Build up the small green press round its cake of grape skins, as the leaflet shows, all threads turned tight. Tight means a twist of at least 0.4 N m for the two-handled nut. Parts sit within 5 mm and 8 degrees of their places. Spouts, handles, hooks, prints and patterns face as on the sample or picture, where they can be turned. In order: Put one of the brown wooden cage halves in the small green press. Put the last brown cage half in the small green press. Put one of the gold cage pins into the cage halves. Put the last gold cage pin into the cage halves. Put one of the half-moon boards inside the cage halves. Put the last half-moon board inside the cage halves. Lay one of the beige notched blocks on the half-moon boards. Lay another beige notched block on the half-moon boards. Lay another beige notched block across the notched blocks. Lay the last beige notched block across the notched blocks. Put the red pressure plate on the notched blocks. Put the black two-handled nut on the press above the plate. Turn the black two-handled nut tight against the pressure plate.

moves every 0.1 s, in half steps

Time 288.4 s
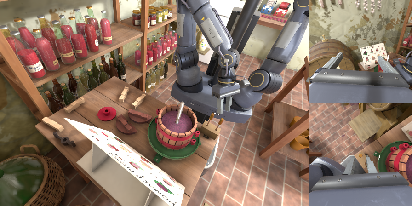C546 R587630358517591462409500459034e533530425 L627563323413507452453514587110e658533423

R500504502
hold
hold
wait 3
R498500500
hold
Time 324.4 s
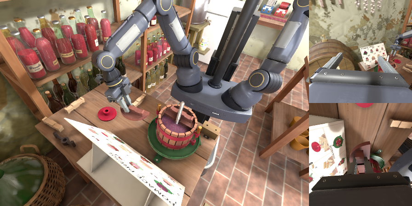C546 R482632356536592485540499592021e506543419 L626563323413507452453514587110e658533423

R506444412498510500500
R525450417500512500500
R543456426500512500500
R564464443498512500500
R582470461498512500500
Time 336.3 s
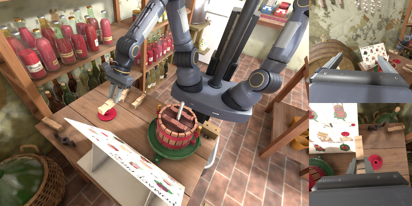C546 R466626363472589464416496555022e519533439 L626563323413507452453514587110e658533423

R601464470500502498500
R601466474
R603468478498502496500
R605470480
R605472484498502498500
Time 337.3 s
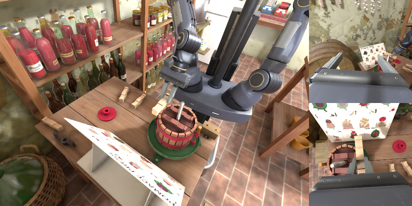C546 R519614355474589463418499557022e526531448 L626563323413507452453514587110e658533423

R572516499
R542520502
R520518501498500498500
R510514502
R504508502
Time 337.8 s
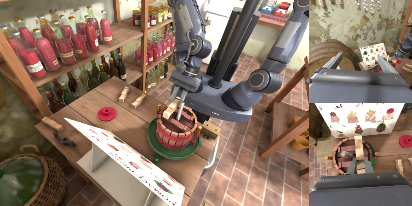C546 R530619355474589463418500558022e526531444 L626563323413507452453514587110e658533423

R500504500
hold
hold
R500498502
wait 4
R498500502
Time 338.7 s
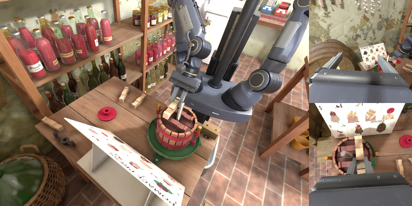C546 R530619355474589463418500558022e526531444 L626563323413507452453514587110e658533423

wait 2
R500500500
hold
R502506500
R506518498500502500500
R508526496
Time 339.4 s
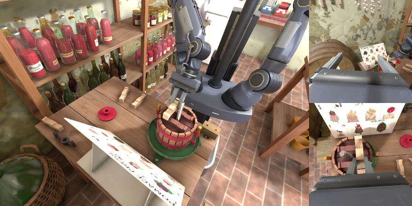C546 R530621355474589463419500558022e526531442 L626563323413507452453514587110e658533423

R506524498
R502518500
R500514502
R500512502
hold
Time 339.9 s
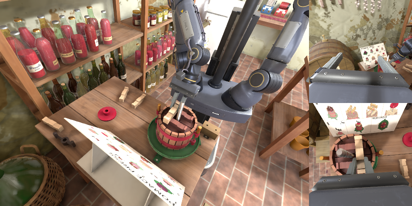C546 R531626354474589463419500559022e526531438 L626563323413507452453514587110e658533423

hold
R500500500500500500510
R500500500500500500509
hold
R500500502
hold
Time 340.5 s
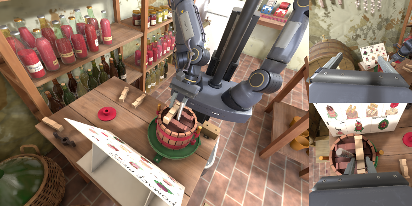C546 R531626354474589463419500558032e526531438 L626563323413507452453514587110e658533423

hold
hold
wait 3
R506482508
R511462516
R511450522
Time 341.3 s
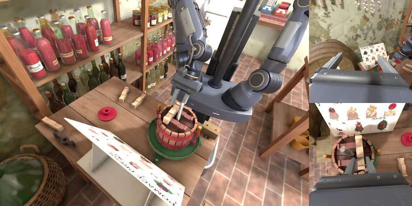C546 R532621356474589463419500558031e527531442 L627563323413507452453514587110e658533423

R505454524500500500515
R485466533502496500500
R462480546502492500500
R443500562502490500500
R433514575502488500500
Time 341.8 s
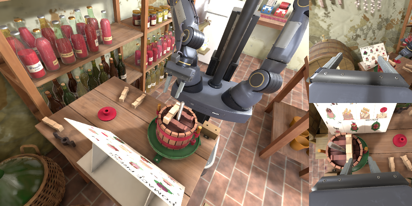C546 R524616368476590463416500554046e527533459 L626563323413507452453514587110e658533423

R429522581502486500500
R429528581502486500500
R431532577502488500500
R433534575502488500500
R433536575502486500500
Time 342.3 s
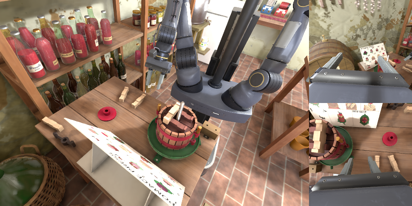C546 R505624389482590461410500543046e533540480 L626563323413507452453514587110e658533423

R433538577502486500500
R433540577504486500500
R433540573504486500500
R433542573502488502500
R433546573502488502500e481526525
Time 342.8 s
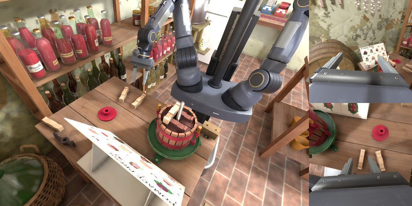C546 R487636408487591460405500532046e534545488 L626563323413507452453514587110e658533423

R433548573502488502500e471532527
R435548571504488500500e465536527
R437554571504488500500
R443558564504488500500
R454552552502490500500
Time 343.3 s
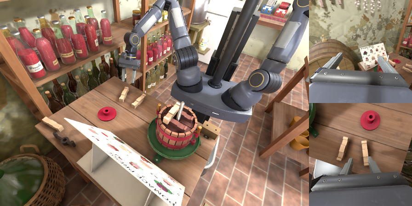C546 R471650426492591460402501520046e524556497 L626563324413507452453514587110e658533423

R469542535502494502500
R483530519502498502500
R492520508
R498510502
R500504500
